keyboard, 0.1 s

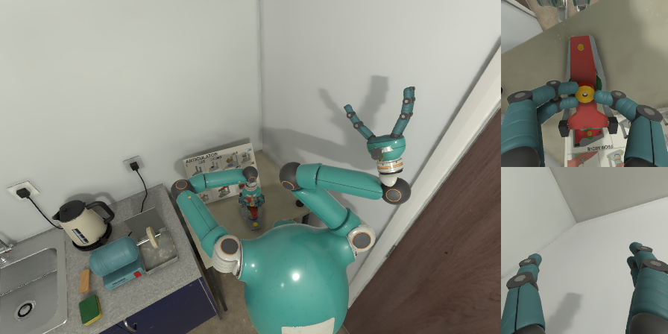R 298 363 561, -23 -77 60, 68 -57 -47, 126, tips 0 -75 146, 12 74 147, -12 74 147. L -46 1075 771, 0 100 0, -100 0 -5, 19, tips 0 21 129, 12 -16 130, -12 -16 131. Base. Camera 2045, -4 72 70, 100 5 0

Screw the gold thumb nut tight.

L> f1 e9 x15 middle 0 1 0
